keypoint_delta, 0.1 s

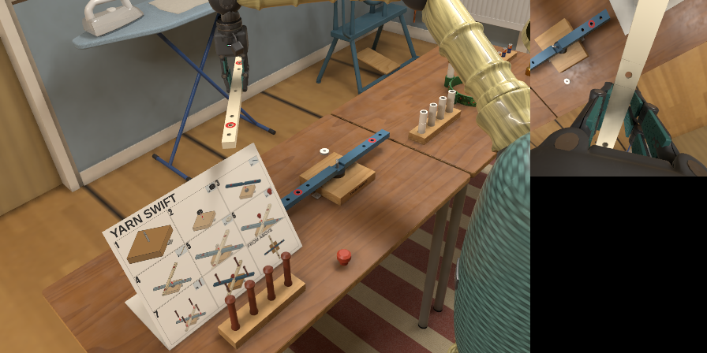R -131 625 1229, -1 100 1, -100 -1 3, 29. Base. Camera 959, -5 61 79, 100 9 0

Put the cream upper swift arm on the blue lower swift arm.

R552512507472501503531501497
